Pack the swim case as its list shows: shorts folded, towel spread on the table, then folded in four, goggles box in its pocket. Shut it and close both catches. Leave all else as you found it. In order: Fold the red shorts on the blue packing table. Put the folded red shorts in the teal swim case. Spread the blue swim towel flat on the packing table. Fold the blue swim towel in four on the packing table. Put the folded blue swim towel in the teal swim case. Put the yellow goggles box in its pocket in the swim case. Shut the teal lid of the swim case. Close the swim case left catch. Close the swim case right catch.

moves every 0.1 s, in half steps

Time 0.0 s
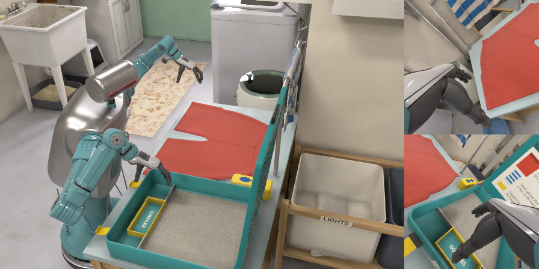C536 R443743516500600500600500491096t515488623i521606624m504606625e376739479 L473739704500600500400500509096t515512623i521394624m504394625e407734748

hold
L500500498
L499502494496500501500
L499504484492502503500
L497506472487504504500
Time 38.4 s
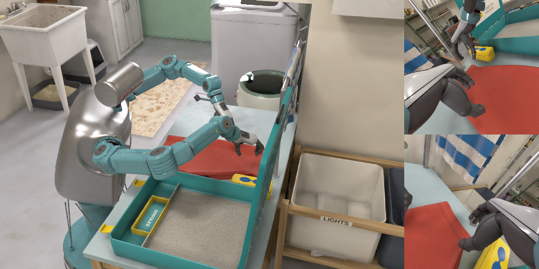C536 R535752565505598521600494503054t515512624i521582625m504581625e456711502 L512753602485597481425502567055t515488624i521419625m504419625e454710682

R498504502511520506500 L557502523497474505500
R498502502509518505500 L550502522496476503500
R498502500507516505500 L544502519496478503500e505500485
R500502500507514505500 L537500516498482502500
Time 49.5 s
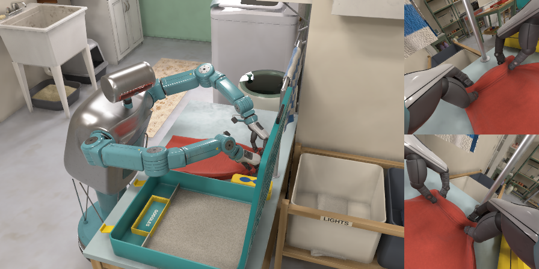C536 R539775564505596529599500484000t518543621i525557624m504558623e448724520 L550775593486596474413501549000t516456621i520443623m504440623e496720678

R494510501t501525487m501490497 Lt503477488m500508497
Ri494481492 Li502519492
Rm500490496 Lt505477488m501509497
Rt502524487i495480491 Li503520492
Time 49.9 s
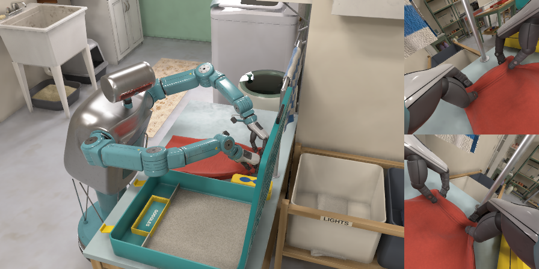C536 R539775565505596529599499484000t515544621i519558624m504558624e448724520 L550775593486596474413501549000t516456621i520443624m504442623e496720678

Rt505525487i501478490m501490495 Lt503476487
Li499520491m500508497
Li498520491
Rm500489496
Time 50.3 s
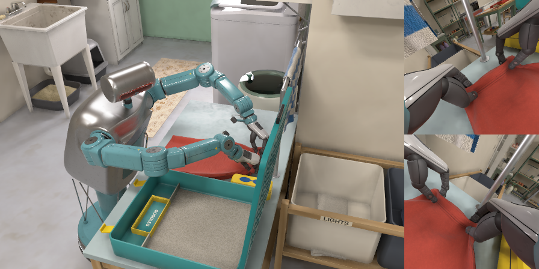C536 R539775565505596529599499484000t514544621i519558625m504557624e448724520 L549775593486596474413501549000t515455621i518443624m504443624e496720678

Lt504476488
Li502521491
R498500498498500500500 L496498503500500500500m500509496
R494484501497500496500t505526487 L493482505499500496500t504475487i501522490
R488460502497500492500i501477490 L490460504499500492500
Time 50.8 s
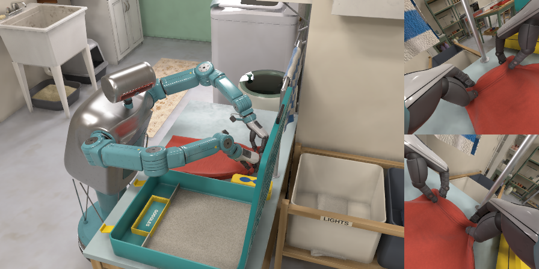C536 R538772565507596528599498484000t514544621i518558625m503557625e447723519 L549772594488596474413503549000t517453621i522444625m504445623e495718680

R487440504496500489500t505523489i501479491m501491496 L487440504496500490500t502479489i497520491m501506497
R485430505496500489500t503516493i501483494m501493497 L485428507496500489500t501485494i498516494m501504499
R485424507496500489500t501510496i498488496m501496498e479452494 L485424507496500487500t500493497i498511496m501501500e482454523
R483418505496500487500t501509497i496491497 L483420507496500487500
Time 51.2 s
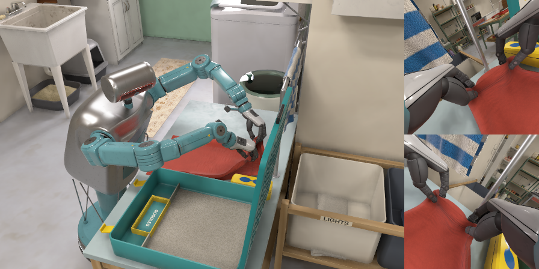C536 R535757566515596525598488484000t515544622i522556625m504556625e443715517 L546757595497596471414512549000t516454622i521444625m504445624e492711684

R481414505495500485500t502510497 L481414507496500487500t501492497m500502499
R481416505495500485500 L481414507496500487500
R483414505493500485500i498489496 L483414505495500485500
R481416507494500487500m501494498e476458502 L481416507495500485500e475464519
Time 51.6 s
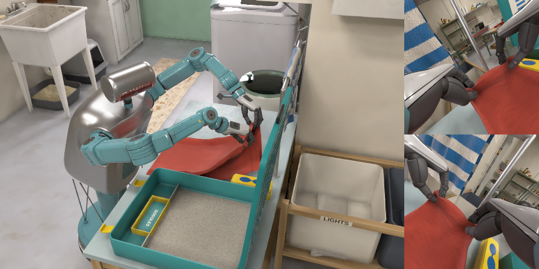C536 R531739567526594521596476485000t515544622i522557626m504557625e438706515 L542739596507594467415523548000t515454622i520444625m504444624e487704689

R481418507496500487500e476458504 L483418507496500487500e476468516
R483424505496500487500t502511496 L483424507496500487500e480474514
R487430504496500489500i499488495 L485430505496500489500e490490512
R489440504496500490500 L487440504496500490500e494496511
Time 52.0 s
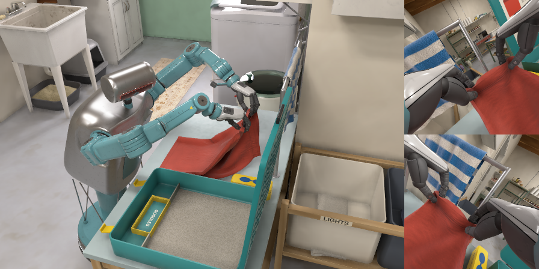C536 R528723568535592518593467486000t515544623i522556626m504556625e433699516 L539723597516592464418532547000t515454622i520444625m504444624e483698692

R490450504496500490500 L490450504496500490500e495498509
R492466501 L492466503e499500504
R496486501
L502498500
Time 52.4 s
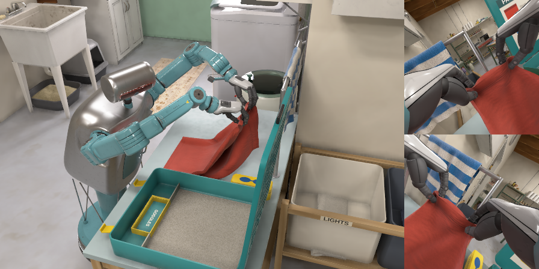C536 R527717569538591517592464486000t515544623i522556626m504556625e431696516 L538717598519591463419536547000t515454622i520444625m504444624e483698693

hold
hold
R500500500
hold
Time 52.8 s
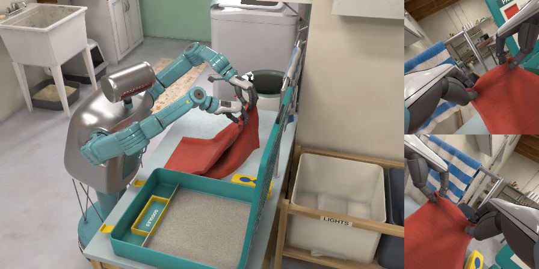C536 R527717569538591517592464486000t515544623i522556626m504556625e431696517 L538717597519591463419536547000t515454622i520444625m504444624e483698693

hold
hold
hold
hold
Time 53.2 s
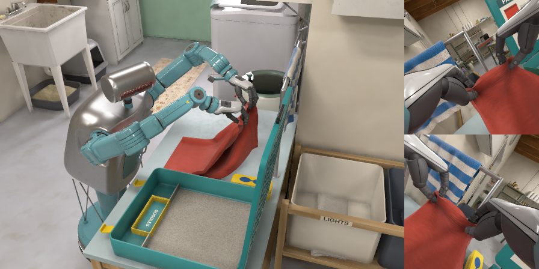C536 R527717569538591517592464486000t515544623i522556626m504556625e431696517 L538717597519591463419536547000t515454622i520444625m504444624e483698693

hold
L500500500500500498500
hold
hold
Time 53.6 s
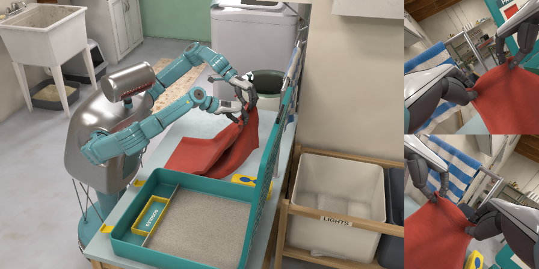C536 R527717569538591517592464486000t515544623i522556626m504556625e431696517 L538717597519591463419536547000t515454622i520444625m504444624e483698693

hold
hold
R493506485 L494508487
R487514472 L487516474500500502500
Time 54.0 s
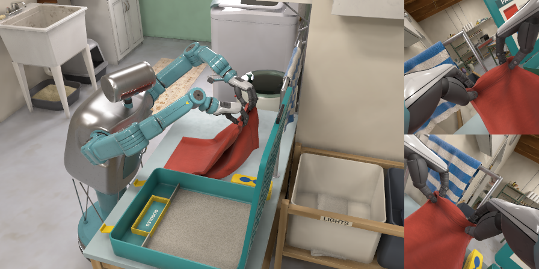C536 R526718567538591517592464486000t515544623i522556626m504556625e431696516 L537718596519591463419536547000t515454622i520444625m504444624e483698693

R484522464 L484522466
R484524468 L484524468
R485524472502500502500 L487526474500500502500
R490526475 L490528477
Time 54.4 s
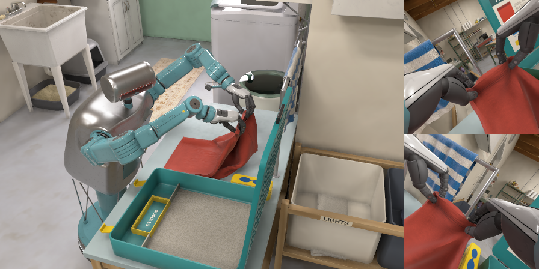C536 R523723560537591518592465486000t515544623i522556626m504556625e427699509 L534723589518591463419535547000t515454622i520444625m504444624e485698689

R495530485501500504500 L493530485500500502500
R499530496501500504500 L499530496501500504500e502502498
R509530515503500506500 L511530514501500506500
R519532529503500508500 L519530529503500508500
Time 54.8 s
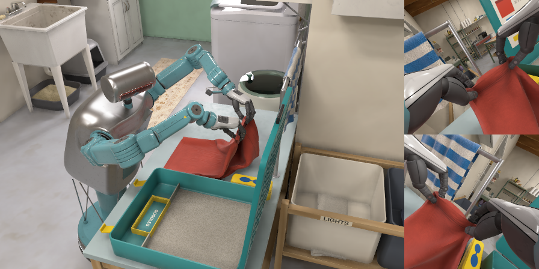C536 R524730561534592519594468485000t515544623i522556626m504556625e428702507 L535730590515592464418532547000t515454622i520444625m504444624e485699688

R530534542502500510500e537500536 L529532540503500508500
R532532543502500510500 L532534545503500508500
R532534543503500508500 L530534544503500508500
R531536539503500508500 L531536539504500510500
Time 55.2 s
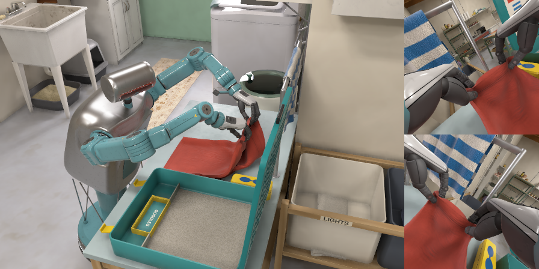C536 R530737570528594521596475485000t515544623i522556626m504556625e436703515 L541737599510594466416526548000t515454622i520444625m504444624e487705693

R531536537503500508500 L533536537504500510500
R528536536503500508500 L531538537504500510500
R528540534503500508500 L530540535503500508500
R529542529504500510500 L529540529503500508500
